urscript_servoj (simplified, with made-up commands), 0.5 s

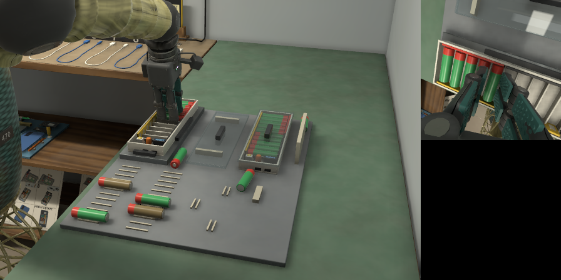R joints 121 15 76 117 -66 -58 -86, 513 198 60, -1 26 -97, 0 -97 -26, 23. Torso joints 458. Camera 879 -876 541, -22 87 -44, 97 25 1
servoj([2.1047, 0.2698, 1.3290, 2.0410, -1.1499, -1.0185, -1.4951])
rq_move(203)
set_torso([0.458])

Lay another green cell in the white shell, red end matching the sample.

servoj([2.1302, 0.3989, 1.3345, 2.1185, -1.1248, -1.0721, -1.5446])
rq_move(190)
